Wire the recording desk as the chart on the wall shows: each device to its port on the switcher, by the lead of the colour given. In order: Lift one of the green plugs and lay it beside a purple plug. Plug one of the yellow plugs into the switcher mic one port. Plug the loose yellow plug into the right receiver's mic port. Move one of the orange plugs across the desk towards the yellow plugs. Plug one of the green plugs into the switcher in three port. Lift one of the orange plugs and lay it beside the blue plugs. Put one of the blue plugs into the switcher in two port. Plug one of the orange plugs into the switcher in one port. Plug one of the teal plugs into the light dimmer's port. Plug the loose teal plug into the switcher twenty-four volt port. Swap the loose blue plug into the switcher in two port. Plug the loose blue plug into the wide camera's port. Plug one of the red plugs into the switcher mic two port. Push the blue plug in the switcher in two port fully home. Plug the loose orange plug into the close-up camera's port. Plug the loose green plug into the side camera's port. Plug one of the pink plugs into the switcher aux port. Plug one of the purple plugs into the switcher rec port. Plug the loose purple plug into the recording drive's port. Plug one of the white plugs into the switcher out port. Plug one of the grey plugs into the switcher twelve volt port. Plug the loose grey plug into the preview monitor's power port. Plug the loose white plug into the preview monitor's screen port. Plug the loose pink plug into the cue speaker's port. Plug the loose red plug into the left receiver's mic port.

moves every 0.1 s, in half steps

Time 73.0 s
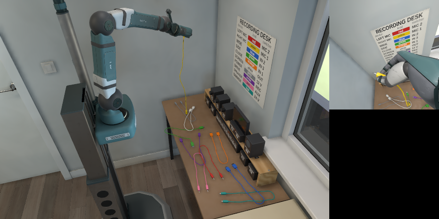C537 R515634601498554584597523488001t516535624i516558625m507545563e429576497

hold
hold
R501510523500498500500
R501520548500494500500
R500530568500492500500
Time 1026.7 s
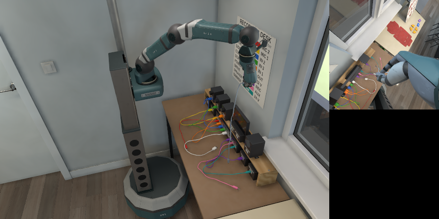C537 R578657495495581558511558419001t516536625i516559625m507545563e504610542

hold
hold
hold
hold
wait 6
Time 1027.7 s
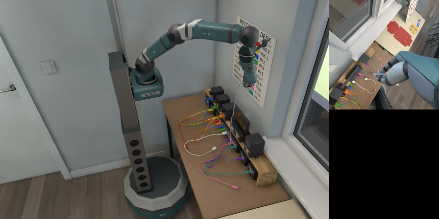C537 R578657495495581558511558419001t516536625i516559625m507545563e504610542

hold
hold
hold
hold
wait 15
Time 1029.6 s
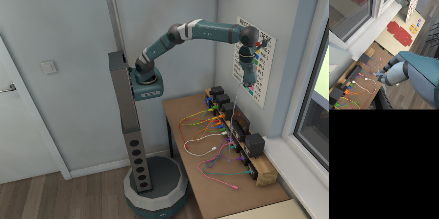C537 R578657495495581558511558419001t516536625i516559625m507545563e504610542

hold
hold
hold
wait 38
R500516498
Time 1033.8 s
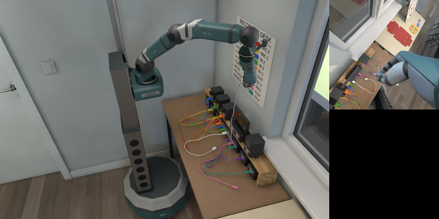C537 R578657495495581558511558419001t516536625i516559625m507545562e504610542

R503534497
R503542495
R503540495
R501540494
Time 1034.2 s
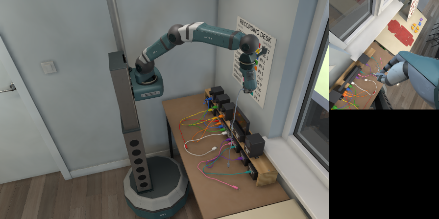C537 R578666494495581558511558420001t516536625i516559625m507545563e504611542

R501542494
R499544496500502500500
R497546497
R480546506498502500500
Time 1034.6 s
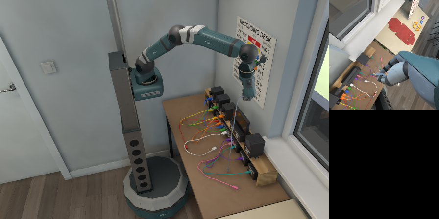C537 R578675494495581558510558420001t516536625i516559625m507545563e504611541

R460546513498504500500
R443540522t501509497
R437536524500504500500t502511496i502490497
R434534525500504500500t502513495i502489496
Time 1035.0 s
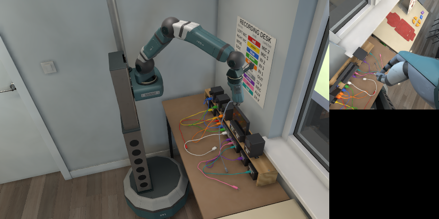C537 R566684498497581558508558419000t517537624i516559626m507545563e497603546

R430536525500506500500t501514495i502486495
R428538524500506500500t501515494i502484494
R427542524500506500500t501517493i503483493
R425546521500508500500
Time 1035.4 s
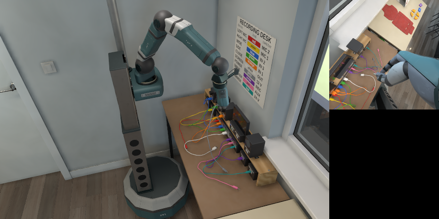C537 R551693503500581558505558419000t517537624i516559625m507545563e488595550

R424548519500510500500
R422550516500510500500
R422554516500510500500
R426560519500510500500
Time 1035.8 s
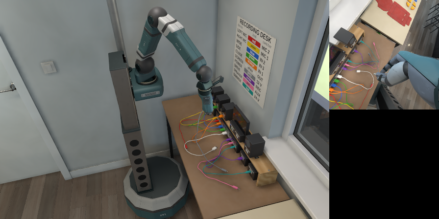C537 R535704507505582558498558418000t517537624i516559625m507545563e482592552

R431566523500510500500
R441568525498508500500
R448572527497506497500
R458578531497504497500
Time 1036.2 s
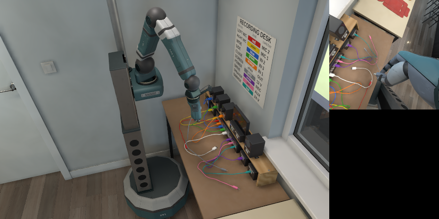C537 R523719513509582556495557418000t517537624i516559625m507545563e480591551

R465580533495504497500
R472580532495504495500
R474580533495502495500
R475580535493502494500
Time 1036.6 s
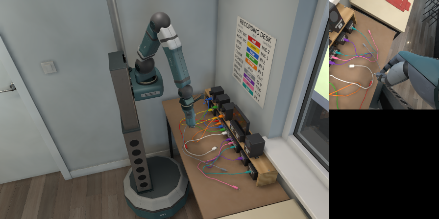C537 R518734519512584553495554416000t517537624i516559625m507545563e484596545

R478578534492502492500
R480574532490504491500
R482574531488504489500
R484574531487504487500
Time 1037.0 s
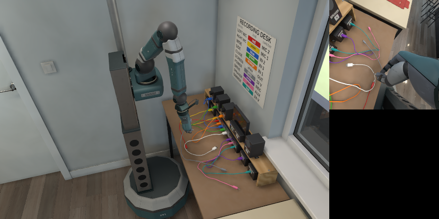C537 R514752526520586546496548412000t517537624i516559625m507545563e492605537

R487572530487506487500
R487568530487506485500
R487568530486506482500
R487568528484506482500
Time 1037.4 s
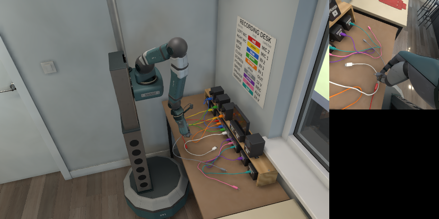C537 R511767532532588537498539408000t517537624i516559625m507545563e502622528

R487566528486506482500
R491554522489504485500
R493542519491502487500
R496524509t500514495i502486495
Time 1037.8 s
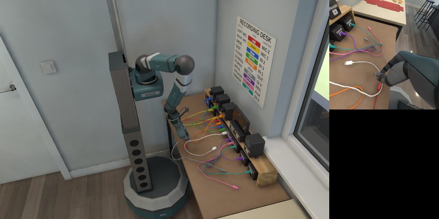C537 R510778537541586529499532405000t517537624i516559625m507545563e510642523

Rt500512496i502488496
Rt500507498i501493498
hold
hold
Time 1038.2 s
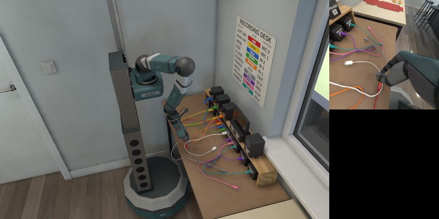C537 R510778536541586529499532405000t517537624i516559625m507545563e511645523

hold
hold
hold
hold
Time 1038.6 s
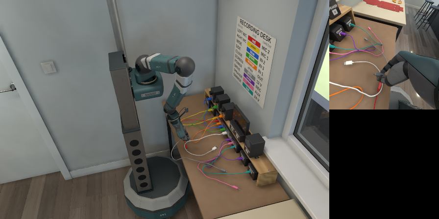C537 R510778536541586529499532405000t517536624i516559625m507545563e511645522

hold
hold
B503500500
B513500500
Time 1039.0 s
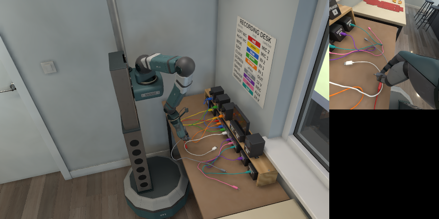C537 R510778536541586529499532405000t517536624i516559625m507545563e511644523

B528500500
B542500501
B552500501
B558500501
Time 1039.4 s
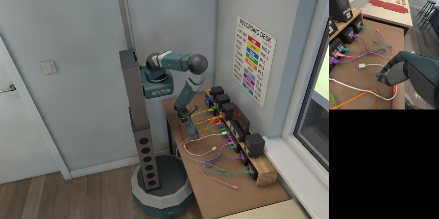C537 R529778541541586529499532405000t517536624i516559625m507545563e526645526

B560500500
B556500500
B548500500
B536500501
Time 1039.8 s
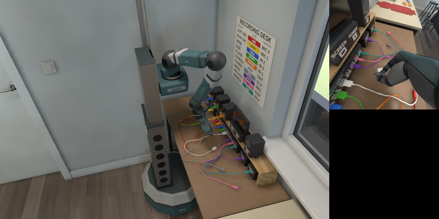C537 R551778546541587529499532405000t517537624i516559625m507545563e549644531

B521500500
hold
hold
hold
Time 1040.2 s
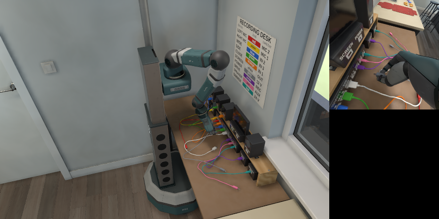C537 R553778546541586529499532405000t517537624i516559625m507545563e554644532

hold
hold
hold
hold
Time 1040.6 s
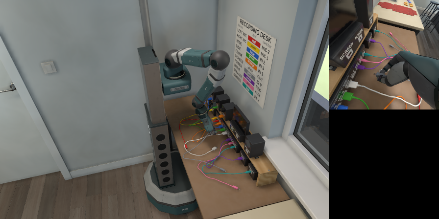C537 R554778546541586529499532405000t517537624i516559625m507545563e554644532

R509514504494500490500
R517528508488500483500
R521538513485500476500t500509497i501491497
R523540514484500472500t500508498i501492498
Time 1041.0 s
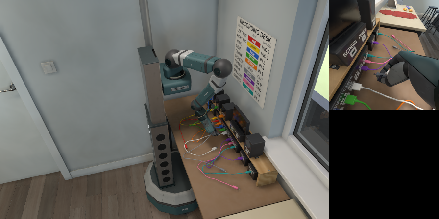C537 R558784548552583522503524403000t516537624i516559625m507545563e558657533

R525544514485500470500t500509497i501491497
R527544515485498470500t501511496i502489496
R532544514488496474500t501513495i503487495
R536540513493494480500t501511496i502489496
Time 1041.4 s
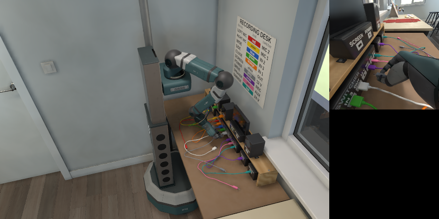C537 R565793550567573516509514401000t516537624i517559625m507545563e563678538

R537528509496492489500t500509497i501491497
R529512507499492496500t500507498i500493498
R516504504
hold
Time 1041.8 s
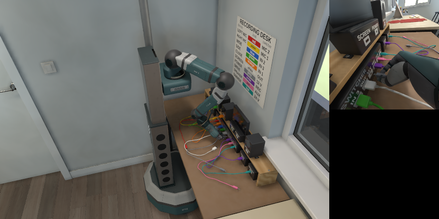C537 R570796552569570518513512402000t516536624i516559625m507545563e566682543

R500500500
hold
hold
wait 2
R506500501495498495500
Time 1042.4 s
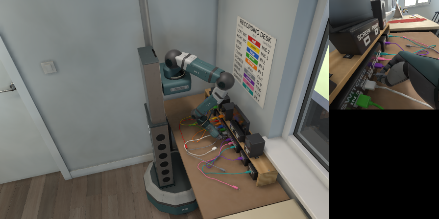C537 R570795551569570518514512402000t516536624i516559625m507545562e566682543

R510500502490496489500
R512500503
R512500501499498496500
R512500501504500499500
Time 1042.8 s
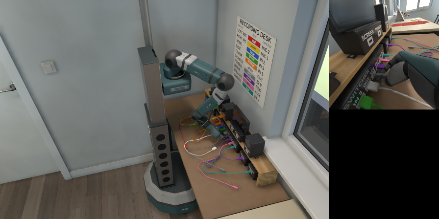C537 R572795552572567517516508402000t516537624i516559625m507545563e566685545

R510500502
Rt501508497i501491497
Rt502510497i502489497
Rt502512496i502487496
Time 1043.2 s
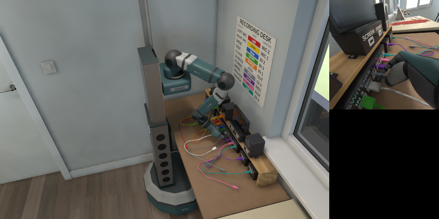C537 R573795552572567518516509402000t515537624i516559626m507545562e567684545

Rt503513496i503486495
Rt503515495i503484494
Rt503516494i503482493
hold
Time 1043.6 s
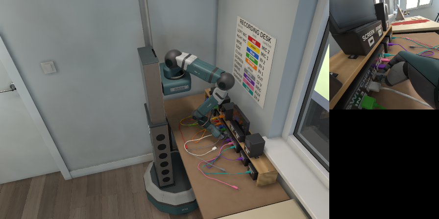C537 R573795552572567518516509402000t516537624i516559625m507545562e567684545

hold
R504500499502500500500
R508502502510506494500t504524490i505476489
R511502505519514488500t504525489i505474488
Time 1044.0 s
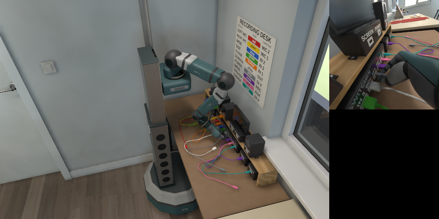C537 R574795553574565519513514402000t515538624i516559625m507545562e567684546

R513502505522516485500t504526488i505473487
R516502504522516485500
R519502505522516485500
R521502505522514487500t506524490
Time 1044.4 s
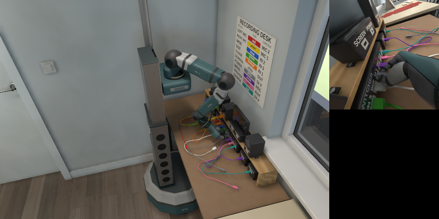C537 R575795554582553519504529404000t513541622i516561626m507545562e568685548

R516500502514508491500t504524490
R514500501503502497500
R509502498491492504500
R503502497481486510500
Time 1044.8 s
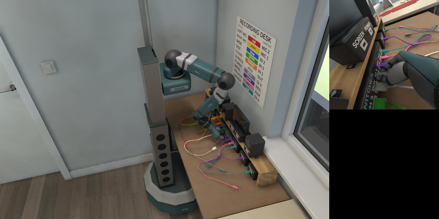C537 R575795553582554519504529404000t513541623i516561626m507545562e568685548

R501500496476482515500
R499500496474480514500
R499500496476482513500
R500500498481484512500
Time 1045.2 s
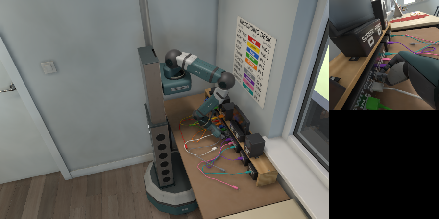C537 R575795553574565519514513402000t514539624i517559626m507545562e567684546

R502500499488490507500
R500500498t503525488i504473488
hold
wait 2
Rt502520492i504480492
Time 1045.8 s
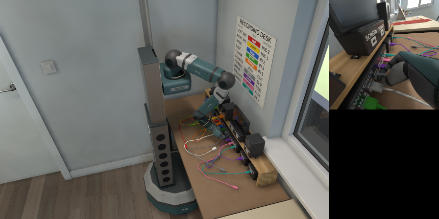C537 R575795552572567519517509402000t514538624i516558626m507545562e567683546

Rt500507498i501493498
Rt500499500i499501500
R500500500t500497500i498503500
Rt500497500i499503500
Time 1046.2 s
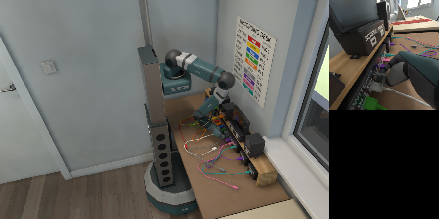C537 R575795552572567519517509402002t514535624i516560626m507545562e567683546

hold
Ri499503500
Ri499504500
Ri498504500
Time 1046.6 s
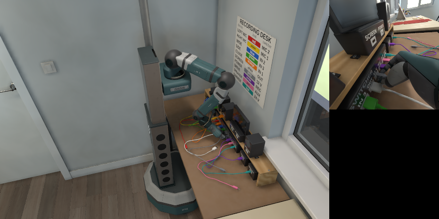C537 R575795552572567519517509402003t514534624i516560625m507545562e567683546

R498496500i498505500
R497490497t500498499i498507500
R495484486500504502500
R493480476500508500500t500499500
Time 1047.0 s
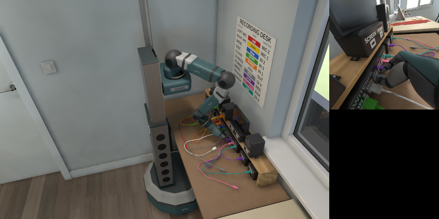C537 R574794551571568518516509402007t514533623i515564625m507545562e567681545

R491476467500510500500i499504501
R492478465500512500500
R495488476t501499500i500498500m500499504
R498496491i501496500m500498507
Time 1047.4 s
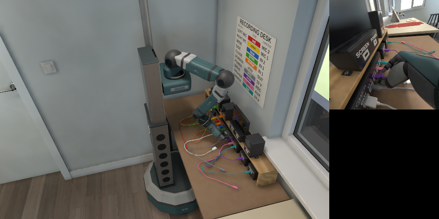C537 R573789545573567513509510401009t514532624i515567626m507544563e564677540

Rm500499508
hold
Ri500498500m499501504
hold
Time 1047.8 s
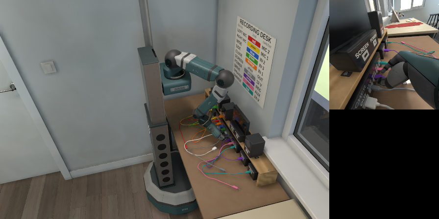C537 R572789545573568513509509401007t515531624i516564626m507543571e564677540

Rt500499501m500500502
Rm500500502
hold
hold
R487490478500508500500t501498500i500503500
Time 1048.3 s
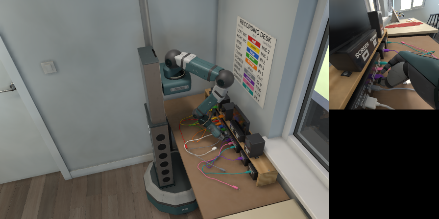C537 R572789545573568513508509401008t515530625i516563626m506544574e564677540

R472482454498516501500
R460478429498522501500
R457482416495526503500t500499500
R461496413495524503500
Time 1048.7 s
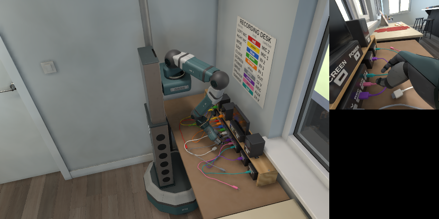C537 R564785529573569499492507401011t515529625i516565626m506544574e555672529

R469512416495520503500
R479516433497516503500
R486514456498510501500
R492508475
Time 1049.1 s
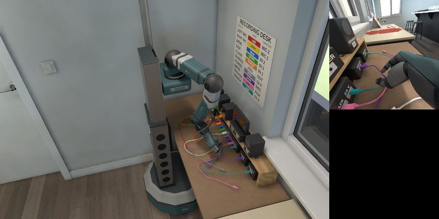C537 R561788517571570491482505402011t515528625i516565626m506544574e546671522

hold
hold
hold
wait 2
B496500500
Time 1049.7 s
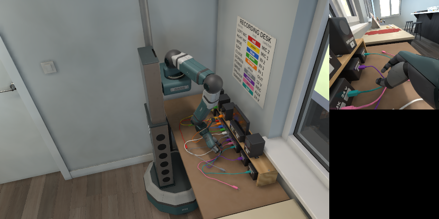C537 R560789516571570490482504402011t515528625i516565626m506544574e545672522

B485500500
B475500500
B473500500
B482500499
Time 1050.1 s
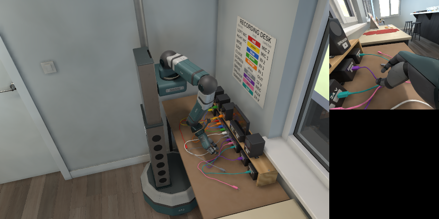C537 R552788514571570490482505402011t515528625i516565626m506544574e537672520

hold
hold
hold
hold
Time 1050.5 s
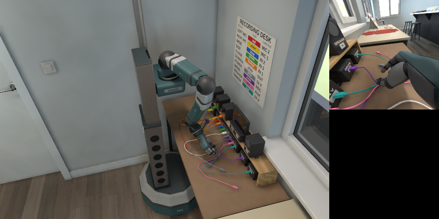C537 R551789514571570490482504402011t515528625i516565626m506544574e536672519

hold
hold
R498490475500504502500
R495480445498508501500
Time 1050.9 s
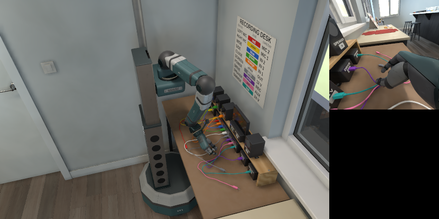C537 R550788512571570489481504402011t515528625i516565626m506544574e535670519

R495480417495510503500
R492492404497510505500
R492514405497510505500
R492534422497508503500
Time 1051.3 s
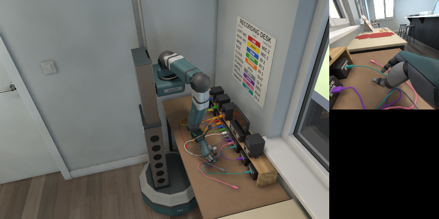C537 R549787493568572483474501403011t515528625i516565626m506544574e528665514

R495544453
R494540482
R495524497
hold
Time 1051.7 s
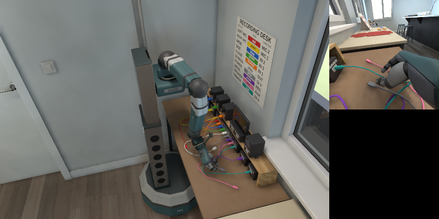C537 R549795487567572481472500404011t515528625i516565626m506544574e525672513

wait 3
R500500500500500500500
hold
hold
R513508505499498498500t500501500i500499500
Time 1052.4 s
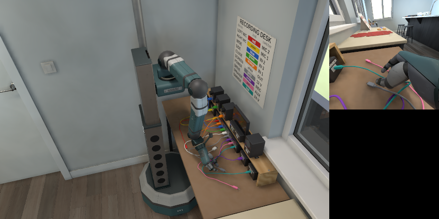C537 R549795487567572481472500404011t515528625i516565626m506544574e525672513

R526518510498496493500
R532522512498496491500
R528522511498496493500
R520520509499498496500
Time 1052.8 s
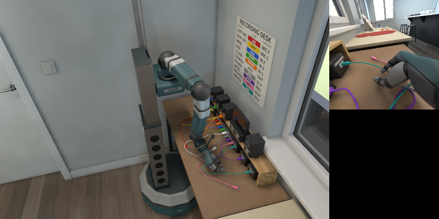C537 R555799490571568481475500403010t515529625i516564626m506544574e529678516

R513520505499498496500
R508518502
R503516503
R500508500
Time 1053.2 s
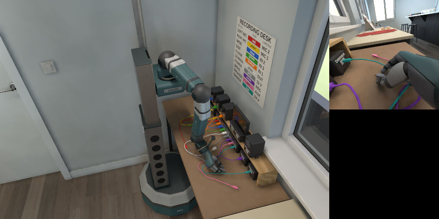C537 R556803490572567482475500403010t515529625i516564626m506544574e530683517

hold
hold
R500500500t500506500i500495500
hold
Rt500506500i500494500
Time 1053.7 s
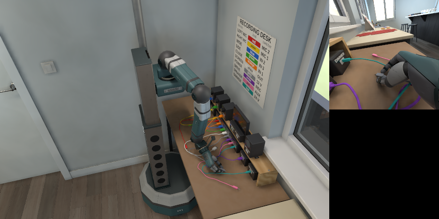C537 R556803490572567482475500403004t515533625i516561626m506544574e530683517

Rt500506500i501494500
Rt500502499i500498499
Rt500505498i501494498m500500498
Rt500505498m500500497
